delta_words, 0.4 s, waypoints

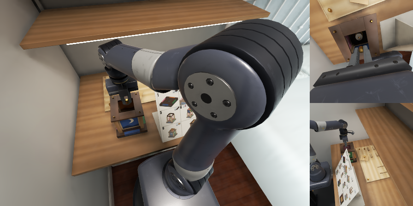R -123 443 349, 0 100 1, 96 -1 28, 15. Base. Camera 655, 0 80 60, 100 0 0

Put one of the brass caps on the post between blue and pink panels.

R left 48 up 7 near 56 tipaway 0 close 15
